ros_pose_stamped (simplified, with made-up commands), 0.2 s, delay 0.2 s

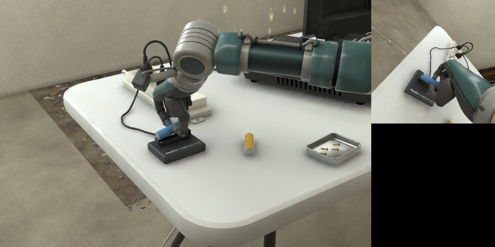R 672 -532 36, -8 -8 -99, 72 -70 0, 5, tips 19 32 107, 18 59 109, 6 45 62, -10 44 55, -22 43 50. Camera 430 274 467, 23 -87 -44, -97 -24 -4
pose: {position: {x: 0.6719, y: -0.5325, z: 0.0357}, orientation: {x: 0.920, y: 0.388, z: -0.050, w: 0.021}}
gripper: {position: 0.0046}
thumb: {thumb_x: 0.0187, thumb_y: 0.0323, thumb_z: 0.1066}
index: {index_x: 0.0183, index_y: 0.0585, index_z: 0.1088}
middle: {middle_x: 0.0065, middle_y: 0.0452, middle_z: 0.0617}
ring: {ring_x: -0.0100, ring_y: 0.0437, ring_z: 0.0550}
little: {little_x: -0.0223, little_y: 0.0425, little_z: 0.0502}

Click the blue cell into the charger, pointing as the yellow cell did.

pose: {position: {x: 0.6741, y: -0.5314, z: 0.0287}, orientation: {x: 0.918, y: 0.394, z: 0.028, w: -0.010}}
gripper: {position: 0.0000}
thumb: {thumb_x: 0.0186, thumb_y: 0.0376, thumb_z: 0.1024}
index: {index_x: 0.0207, index_y: 0.0465, index_z: 0.1015}
middle: {middle_x: 0.0064, middle_y: 0.0458, middle_z: 0.0609}
ring: {ring_x: -0.0100, ring_y: 0.0439, ring_z: 0.0546}
little: {little_x: -0.0219, little_y: 0.0426, little_z: 0.0503}
